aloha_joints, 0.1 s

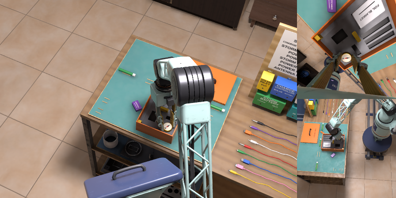R joints -19 34 108 -4 54 -10, 640 196 898, -22 -13 -97, 52 -85 0, 44. Torso joints 20. Base. Camera -346 174 2612, 54 6 -84, 18 -98 4
[-0.339, 0.588, 1.878, -0.066, 0.935, -0.166, 0.25, 0.020, 0.000, 0.000, 0.000]

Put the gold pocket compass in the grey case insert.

[-0.339, 0.588, 1.878, -0.066, 0.936, -0.166, 0.34, 0.020, 0.000, 0.000, 0.000]
